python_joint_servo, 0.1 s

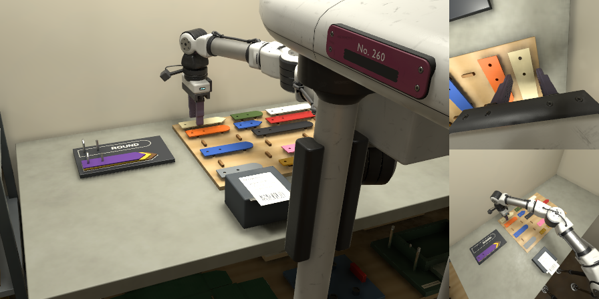R joints 21 95 -96 48 98 -89 -63, 923 36 41, -1 0 -100, 100 -1 -1, 50. Torso joints 615. Base. Camera -343 493 620, 82 -35 -45, -39 -92 1
arm.servo_j([0.362, 1.650, -1.680, 0.837, 1.704, -1.552, -1.091])
arm.gripper.move(0.050)
torso.move(0.615)
base.move(0.000, 0.000, 0.000)

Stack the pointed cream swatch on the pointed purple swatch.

arm.servo_j([0.365, 1.637, -1.680, 0.841, 1.695, -1.541, -1.089])
